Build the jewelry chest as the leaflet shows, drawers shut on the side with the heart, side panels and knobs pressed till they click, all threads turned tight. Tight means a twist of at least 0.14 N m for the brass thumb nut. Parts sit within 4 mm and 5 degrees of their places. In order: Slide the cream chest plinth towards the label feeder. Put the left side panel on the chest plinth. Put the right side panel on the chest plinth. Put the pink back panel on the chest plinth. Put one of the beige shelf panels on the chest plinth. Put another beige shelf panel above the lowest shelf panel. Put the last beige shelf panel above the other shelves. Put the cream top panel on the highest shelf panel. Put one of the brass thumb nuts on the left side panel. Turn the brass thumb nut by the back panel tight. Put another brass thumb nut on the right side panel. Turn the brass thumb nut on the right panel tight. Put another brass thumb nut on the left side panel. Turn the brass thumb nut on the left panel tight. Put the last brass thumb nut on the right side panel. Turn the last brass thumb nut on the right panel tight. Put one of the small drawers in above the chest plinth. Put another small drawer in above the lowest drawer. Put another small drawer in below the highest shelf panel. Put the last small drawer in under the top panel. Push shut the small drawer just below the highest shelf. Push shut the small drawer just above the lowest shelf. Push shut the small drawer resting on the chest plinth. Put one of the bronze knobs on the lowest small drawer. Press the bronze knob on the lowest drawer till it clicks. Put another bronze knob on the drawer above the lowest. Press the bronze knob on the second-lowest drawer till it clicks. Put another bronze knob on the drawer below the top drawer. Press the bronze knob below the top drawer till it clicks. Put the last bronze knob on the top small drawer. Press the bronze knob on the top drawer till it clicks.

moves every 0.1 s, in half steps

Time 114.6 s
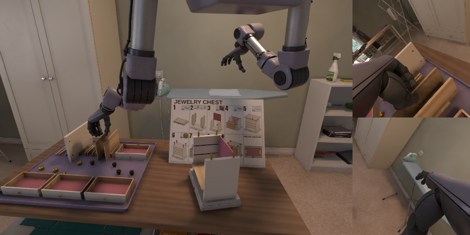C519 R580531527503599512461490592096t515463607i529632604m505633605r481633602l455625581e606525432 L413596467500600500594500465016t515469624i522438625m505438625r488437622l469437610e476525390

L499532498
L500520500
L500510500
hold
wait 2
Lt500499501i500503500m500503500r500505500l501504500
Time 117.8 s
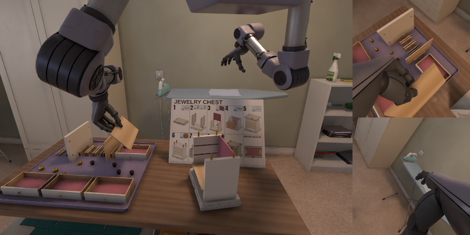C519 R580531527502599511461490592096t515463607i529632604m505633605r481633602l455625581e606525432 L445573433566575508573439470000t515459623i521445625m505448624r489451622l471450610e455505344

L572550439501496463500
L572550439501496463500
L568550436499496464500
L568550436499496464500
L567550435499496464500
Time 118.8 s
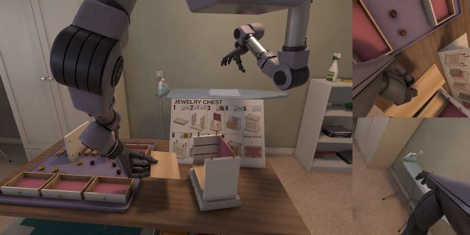C519 R580531527503599512461490592096t515463607i529632604m505633605r481633602l455625581e606525432 L483595399597520515523406476000t515459623i521445626m505448624r489452621l471450610e467503334

L560522456498496471500
L554512482499498482500t503473487r500503498
L538504495498500492500
L516500500
hold
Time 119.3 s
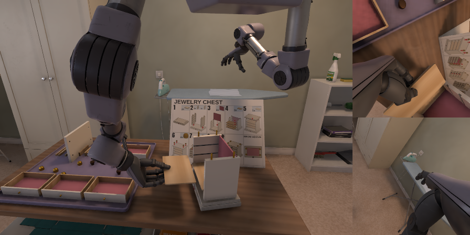C519 R580531527503599512461490592096t515463607i529632604m505633605r481633602l455625581e606525432 L493597395598509516512403477000t515459623i521445626m505448624r489451621l471450610e474505335

L500500500500500500500
hold
L508500502498500496500
L518500504496502493500
L524500507496504493500
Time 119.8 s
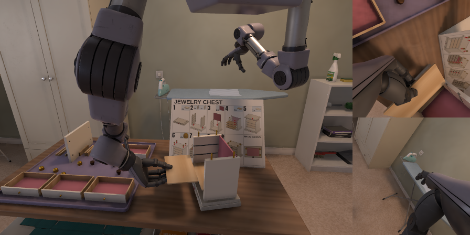C519 R580531527503599512461490592096t515463607i529632604m505633605r481633602l455625581e606525432 L495597396599506515509403479000t515459623i521445626m505448624r489451621l471450610e475506336

L520500507497504495500
L514500506499504498500
L513500502
L511500503
L508500502
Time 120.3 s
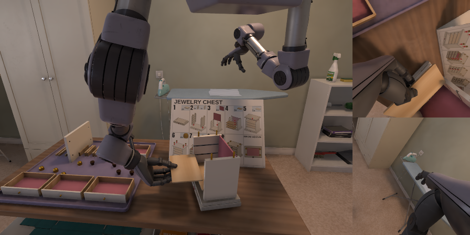C519 R580531527503599512461490592096t515463607i529632604m505633605r481633602l455625581e606525432 L499597397599505513507402479000t515459623i521445626m505448624r489451621l471450610e478508337

L508500502500498500500
L511500499500494500500
L509500495500494500500
hold
L500500500500498500500
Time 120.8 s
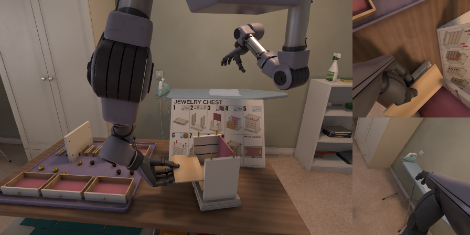C519 R580531527503599512461490592096t515463607i529632604m505633605r481633602l455625581e606525432 L501597397599505516508402480000t515459623i521445626m505448624r489451621l471450610e480507336

hold
hold
L519500501500498500500
L539500502500494500500
L562500505t503474488i498520490r500503499
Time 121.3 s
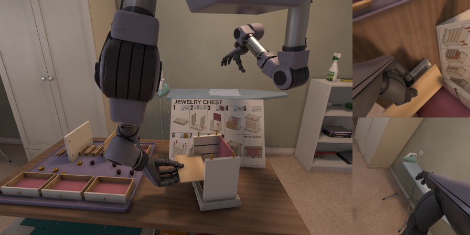C519 R580531527503599512461490592096t515463607i529632604m505633605r481633602l455625581e606525432 L506597397598505519509402480000t515459623i521445625m505448624r489451621l471450610e484507335

L569500511
L570498512
L562498510
L545500508
L531500506
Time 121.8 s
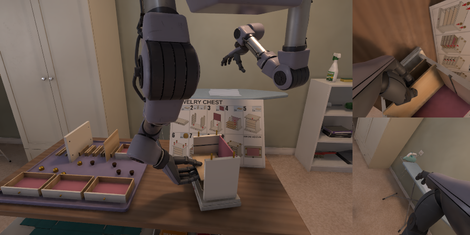C519 R580531527503599512461490592096t515463607i529632604m505633605r481633602l455625581e606525432 L521597399598505519509402480000t515460624i521446625m505448624r489451621l471450610e499507336

L520500503
L513500502
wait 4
Lt502480491i499515493m500505497
Lt501493498i500505498m500502499r500501500
Lt500501500i500499500m500499500r500499500
